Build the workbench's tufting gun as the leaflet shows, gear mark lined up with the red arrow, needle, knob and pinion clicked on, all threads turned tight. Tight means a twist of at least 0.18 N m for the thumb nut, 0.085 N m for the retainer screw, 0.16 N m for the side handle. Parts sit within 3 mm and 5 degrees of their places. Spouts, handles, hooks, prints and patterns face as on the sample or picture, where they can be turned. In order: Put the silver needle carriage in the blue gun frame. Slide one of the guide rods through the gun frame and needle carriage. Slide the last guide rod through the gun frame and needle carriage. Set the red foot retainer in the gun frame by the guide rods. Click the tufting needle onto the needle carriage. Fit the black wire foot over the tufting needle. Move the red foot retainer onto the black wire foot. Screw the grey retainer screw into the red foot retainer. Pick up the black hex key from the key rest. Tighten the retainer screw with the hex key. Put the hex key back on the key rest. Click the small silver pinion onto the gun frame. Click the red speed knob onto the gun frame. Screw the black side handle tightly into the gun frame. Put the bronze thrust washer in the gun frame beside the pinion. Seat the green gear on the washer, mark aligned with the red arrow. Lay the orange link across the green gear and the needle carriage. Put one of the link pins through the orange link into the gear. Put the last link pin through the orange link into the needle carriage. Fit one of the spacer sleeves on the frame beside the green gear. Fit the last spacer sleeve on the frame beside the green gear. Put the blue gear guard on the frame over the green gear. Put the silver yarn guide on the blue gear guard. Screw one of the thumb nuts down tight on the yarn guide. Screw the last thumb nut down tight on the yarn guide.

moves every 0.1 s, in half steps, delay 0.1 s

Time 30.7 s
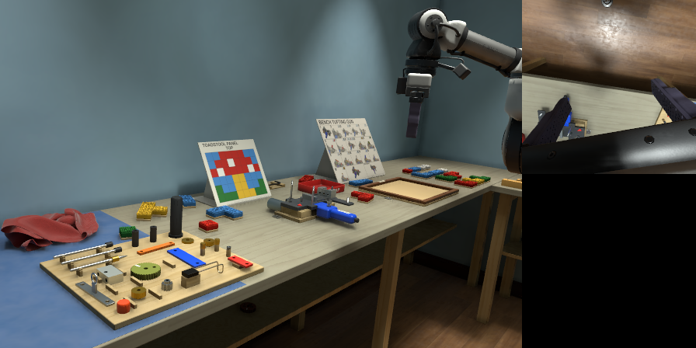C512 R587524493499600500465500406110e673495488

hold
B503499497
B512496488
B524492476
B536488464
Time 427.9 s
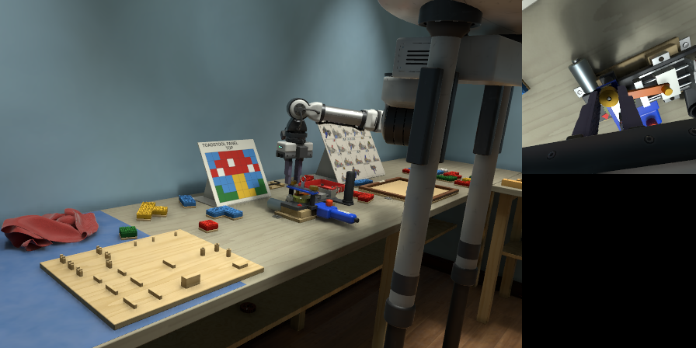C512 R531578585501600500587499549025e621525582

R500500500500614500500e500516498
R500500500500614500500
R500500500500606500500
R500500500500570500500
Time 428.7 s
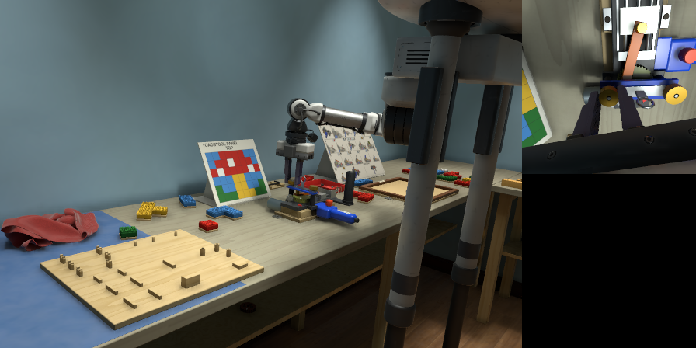C512 R531578584500600500585500447024e621529582

R500502500500522500500
R500502500500538500500
R500500500500532500500
hold
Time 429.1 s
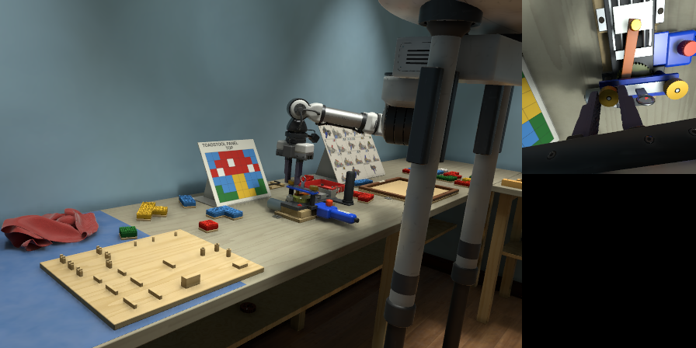C512 R531578584500600500577500437025e621529582

hold
hold
R500500500500522500500e496510499
R500500500500538500500
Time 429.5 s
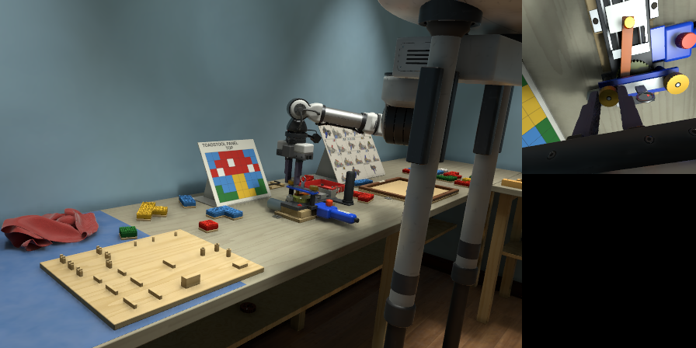C512 R531578584500600500574500433024e621529582

R500500500500530500500
R500500500500512500500
hold
hold
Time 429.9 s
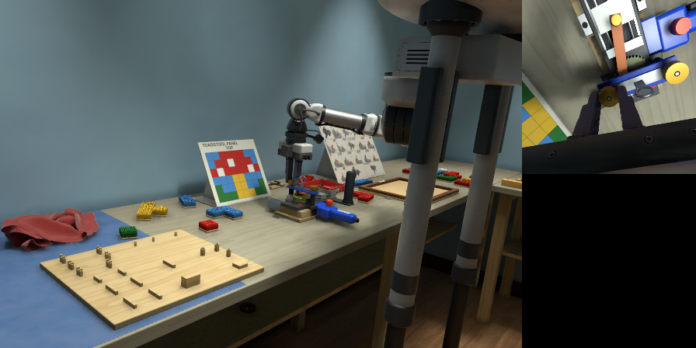C512 R531578585500600500561500421024e621530581

R500500500500502500510
R500500500500502500507
hold
hold
hold
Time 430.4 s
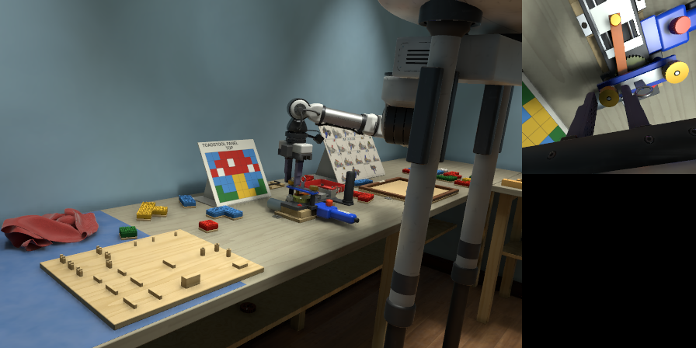C512 R531578585500600500560500420034e621530581

hold
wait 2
R500484500
R500466500e497460505
R500442500e503432507
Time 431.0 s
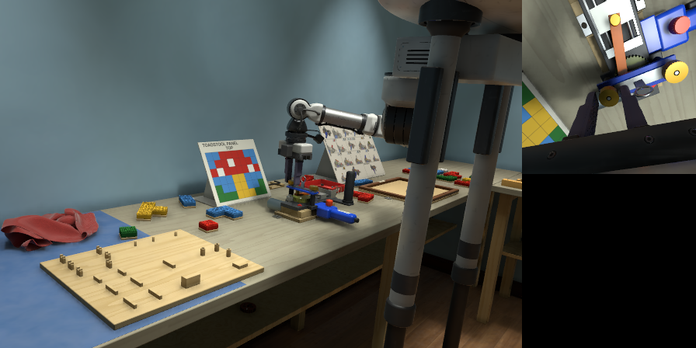C512 R531577585500600500560500420031e621530581

R500426500e497426505
R500418500
R500420500e500424498
R500434500e501432496
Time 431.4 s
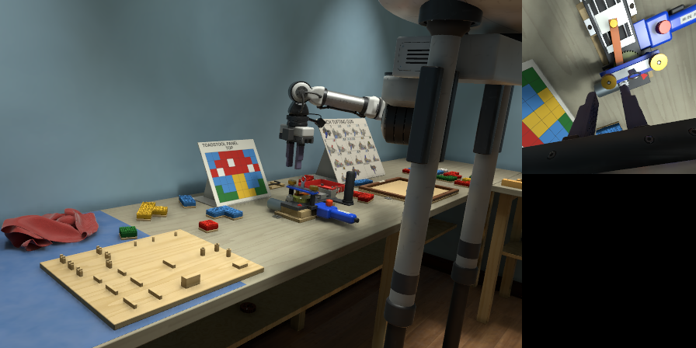C512 R531563585500600500560500420031e620517583

R500446502e499436494
R498466500e499452494
R500480500e497460493
R500490500
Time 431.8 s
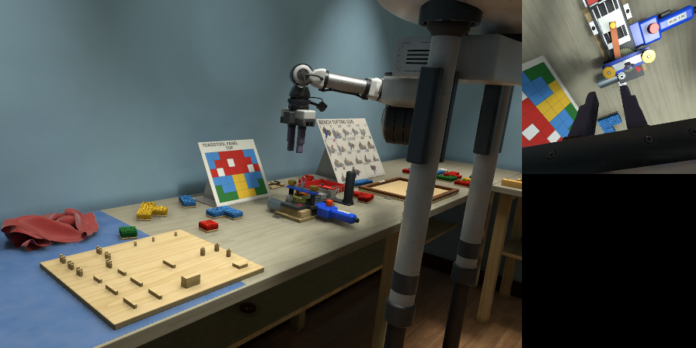C512 R531551585500600500560500420031e620503581

hold
hold
hold
hold
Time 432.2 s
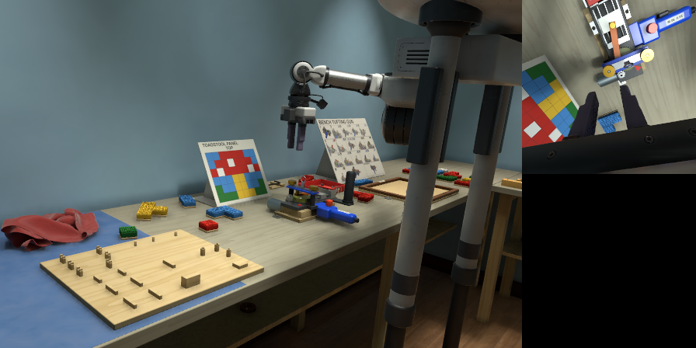C512 R531550585500600500560500420031e621501581

hold
hold
hold
hold
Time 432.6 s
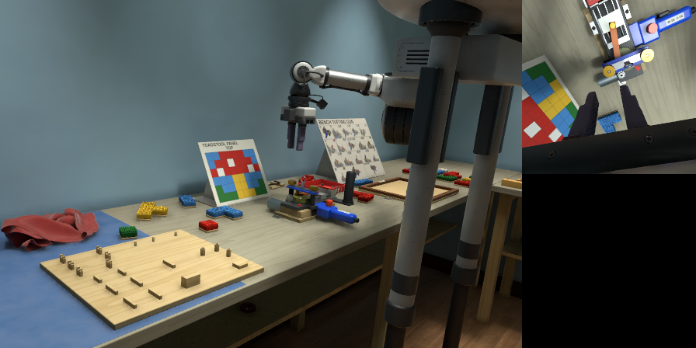C512 R531550585500600500560500420031e621501581

hold
hold
hold
hold
